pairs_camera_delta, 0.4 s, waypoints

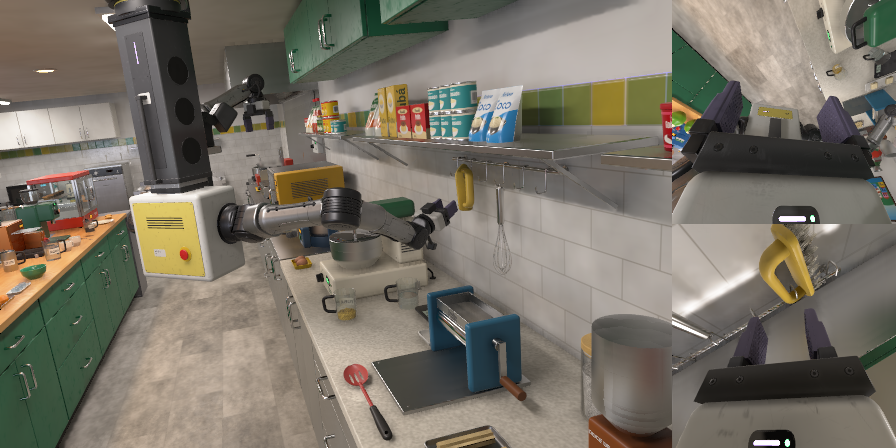R 357 -58 1595, 71 -53 46, -61 -14 78, 48. L -310 -390 1998, 11 97 21, 88 1 -47, 94. Base. Camera 1588, -11 -97 -21

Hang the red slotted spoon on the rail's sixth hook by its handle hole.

R: position x=-79 y=+118 z=-64 rotation rx=-25.0 ry=+3.8 rz=-2.9 | L: position x=+0 y=+0 z=+0 | base forward=-1 left=-1 turn_left=+0.0
